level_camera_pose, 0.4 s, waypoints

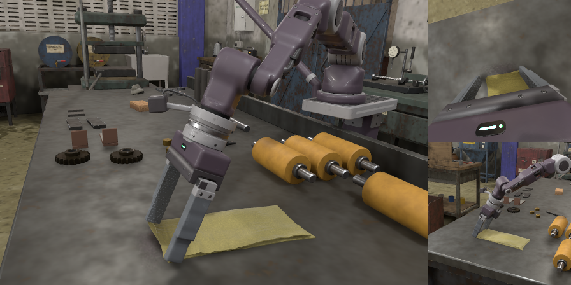R -66 276 459, -37 91 -17, -39 1 92, 102. Camera 301, 1 29 96, 100 -2 0
R483569365463591483461501592102

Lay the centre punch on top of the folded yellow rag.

R483566365463591483460501592102
